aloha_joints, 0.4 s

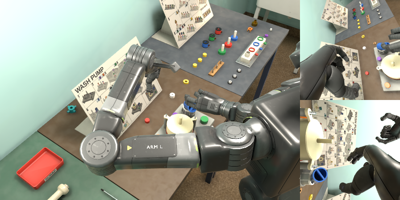R joints 47 14 -91 123 -27 -82 19, 380 83 1021, 86 -15 -49, 32 90 30, 60, tips 15 9 125, 24 84 126, 7 84 125, -10 40 66, -22 40 59. L joints 79 72 -64 118 90 -68 7, 417 254 1143, 0 0 -100, -77 64 -1, 41, tips 15 -8 117, 15 -85 118, 6 -43 74, -10 -40 66, -21 -39 59. Torso joints 390. Base. Camera -332 608 1927, 63 -28 -72, -41 -91 1
[1.381, 1.251, -1.118, 2.065, 1.571, -1.192, 0.124, 0.43, 0.015, -0.008, 0.117, 0.015, -0.085, 0.118, 0.006, -0.043, 0.074, -0.010, -0.040, 0.066, -0.021, -0.039, 0.059, 0.817, 0.246, -1.588, 2.142, -0.478, -1.425, 0.329, 0.62, 0.015, 0.009, 0.125, 0.024, 0.084, 0.126, 0.007, 0.084, 0.125, -0.010, 0.040, 0.066, -0.022, 0.040, 0.059, 0.390, 0.000, 0.000, 0.000]

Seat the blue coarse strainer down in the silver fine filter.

[1.382, 1.250, -1.119, 2.066, 1.570, -1.193, 0.124, 0.43, 0.015, -0.008, 0.117, 0.015, -0.086, 0.118, 0.006, -0.044, 0.073, -0.010, -0.040, 0.066, -0.021, -0.039, 0.059, 0.773, 0.272, -1.623, 2.094, -0.545, -1.363, 0.378, 0.63, 0.015, 0.009, 0.124, 0.024, 0.085, 0.125, 0.007, 0.084, 0.125, -0.010, 0.040, 0.066, -0.021, 0.039, 0.059, 0.390, 0.000, 0.000, 0.000]
